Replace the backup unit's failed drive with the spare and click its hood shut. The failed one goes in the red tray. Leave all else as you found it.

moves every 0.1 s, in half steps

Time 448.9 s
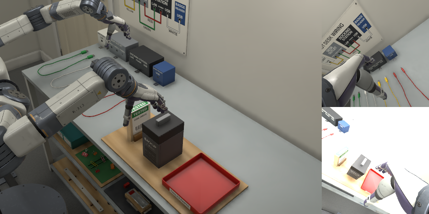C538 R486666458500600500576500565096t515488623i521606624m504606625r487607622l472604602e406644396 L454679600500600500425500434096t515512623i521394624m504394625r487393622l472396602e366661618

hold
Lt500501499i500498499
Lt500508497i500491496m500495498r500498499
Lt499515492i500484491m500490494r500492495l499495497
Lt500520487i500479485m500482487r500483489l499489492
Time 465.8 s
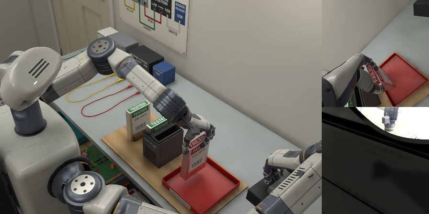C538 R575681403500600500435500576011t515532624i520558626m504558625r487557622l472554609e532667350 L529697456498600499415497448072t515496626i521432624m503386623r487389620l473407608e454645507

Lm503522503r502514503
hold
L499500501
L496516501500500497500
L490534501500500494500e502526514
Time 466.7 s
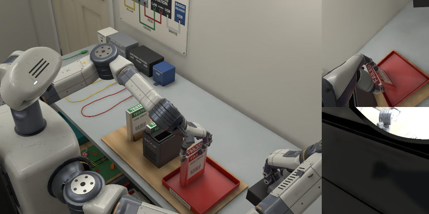C538 R575681403500600500435500576011t515532624i520558626m504558625r487557622l472554609e532667350 L528706456501600498414500448072t515496626i521432624m503386623r487389620l473407608e454652511

L499508499
hold
Rm500497499
L500502500
hold
L500506500t499481500i500501500m502511502r501507502
L500504500t500501500i500501500m500500501r500500501
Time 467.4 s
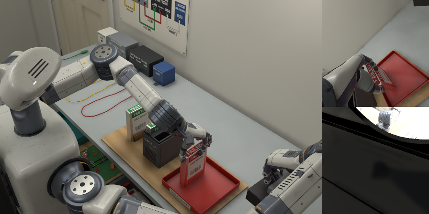C538 R575681403500600500435500576011t515532624i520558626m504558625r487557622l472554609e532667350 L527706456502600498415501448073t514497625i521432624m503386623r487389620l473407608e455652511

Lt500502500i500498500m500498499r500498499l500498499
Lt500503500i500495500m500496497r500496497l500496498
Lt500510499i500481501m500492493r501492494l500488494
Lt501520494i500455496m501484485r501484487l499480487
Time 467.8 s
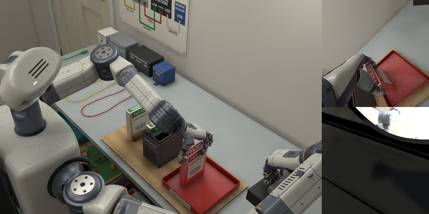C538 R575681403500600500435500576011t515532624i520558626m504558625r487557622l472554609e532667350 L528707456501600498414500448092t514505625i521418626m503379618r487382615l472398603e455653511

L500488500t501525489i500455490m501488488r501487490l500483488
L500468500t502517491i500472489l500491493
L494446508t499508494i500490493m500501500r500498498
L482428522t500502498m500504504r500503502l499496497
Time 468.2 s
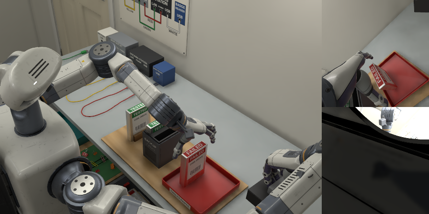C538 R575681403500600500435500576011t515532624i520558626m504558625r487557622l472554609e532667350 L527699457501600498414500448096t515526615i521381615m504371609r488371607l472385595e454650511

L464436541m500507506r500506505l499496497
L445464564501500501500t500501500m500508507r500507505e449474560
L431492579
L427500586m500503502
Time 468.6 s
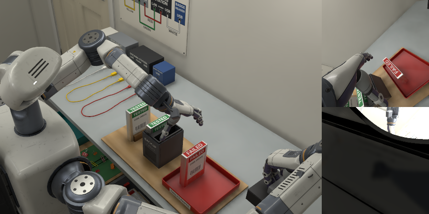C538 R575681403500600500435500576011t515532624i520558626m504558625r487557622l472554609e532667350 L516693471501600499414501448096t515527615i521380615m504379616r488379612l472384593e444645523

L427504586500500503500
L428502584e417504572
L428502581500500503500
L428502581
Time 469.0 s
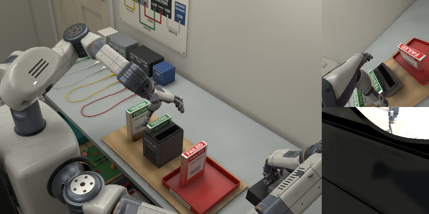C538 R575681403500600500435500576011t515532624i520558626m504558625r487557622l472554609e532667350 L503693486501600499414500448096t515527615i521380615m504379616r488379612l472384593e428647538

L427504583500500503500
L425502584
L427502583500500503500e395512542
L430502580
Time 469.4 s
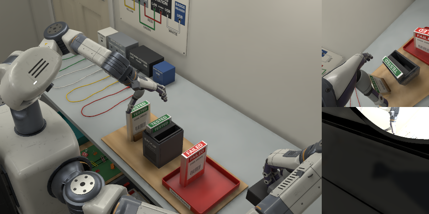C538 R575681403500600500435500576011t515532624i520558626m504558625r487557622l472554609e532667350 L486694505499600499414499448096t515527615i521380615m504379616r488379612l472384593e407651550

L440502568
L455502552501500501500
L473502533
hold
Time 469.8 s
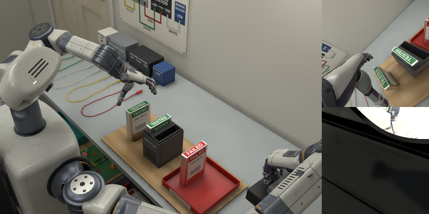C538 R575681403500600500435500576011t515532624i520558626m504558625r487557622l472554609e532667350 L478694515499600499414499448096t515527615i521380615m504379616r488379612l472384593e392654554

hold
hold
L500516500
L500532500500500503500
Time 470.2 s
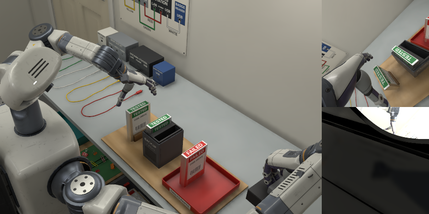C538 R575681403500600500435500576011t515532624i520558626m504558625r487557622l472554609e532667350 L478696515498600499414498448096t515527615i521380615m504379616r488379612l472384593e391654554

L500538500
L500534500
L499532499
Rt500517495i500487495 L499528499
